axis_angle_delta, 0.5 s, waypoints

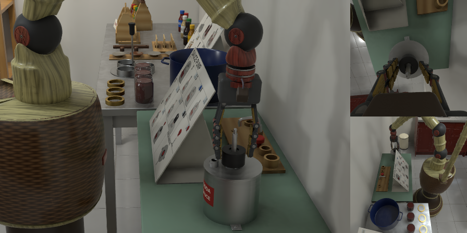R 560 -269 971, -1 1 -100, 100 5 -1, 62. Camera 462 -1364 1510, -4 92 -39, 100 4 1

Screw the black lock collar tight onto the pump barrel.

position: -0.1 0.0 0.0; rotation: 0.01 -0.01 1.00 37.6; gripper: 5.1
